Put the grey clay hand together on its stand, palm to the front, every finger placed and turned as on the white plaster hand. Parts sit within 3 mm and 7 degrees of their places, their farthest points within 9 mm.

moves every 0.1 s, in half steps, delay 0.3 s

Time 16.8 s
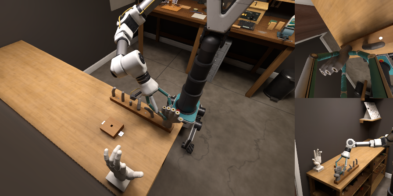C549 R525639346550581469512529595035t500476700i520511700m480511700e476579457

Rt500523492i472485488m528484488
R503496500t500513496i482491493m521487492
R503492500
R503484500i482492494
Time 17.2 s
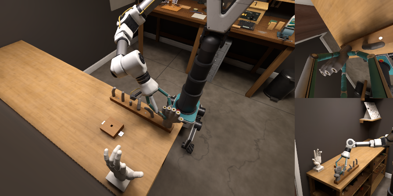C549 R525639346550581469512529595029t500480698i517509699m482512699e476579457

R502474501t500512497
R502464501
R502458501i482493494m520486492
R502454501498500499500t500515496i479491493m523485491
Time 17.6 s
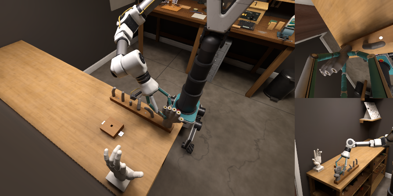C549 R525638346550581469512529595029t500480698i517509699m481511699e476579456

R502460501t500517495i476490491m526483489
R502470501t500519494i474488490m529482487
hold
hold
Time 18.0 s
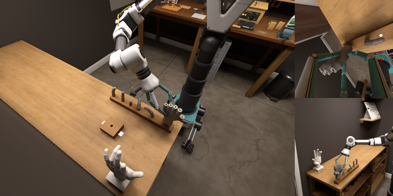C549 R525632346550581468512530595029t500480698i517510699m481511699e474577456

Ri474489490
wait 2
R496490502
R486484502
R466476500
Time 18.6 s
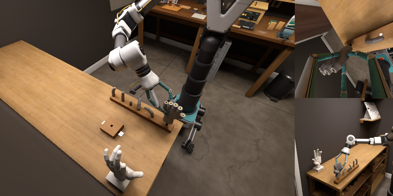C549 R525630346550581468512530595028t500480698i516510698m481511699e474576456

R444474499
R424474497498500499500
R411478498
R405482499
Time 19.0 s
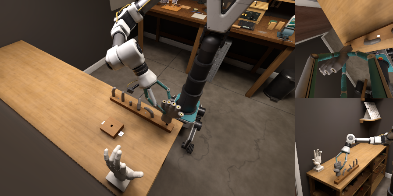C549 R521627346550581469512530595028t500480698i516510698m481511699e473575456

R405486499498500499500
R404488497
R402490496
R401492498i474490490
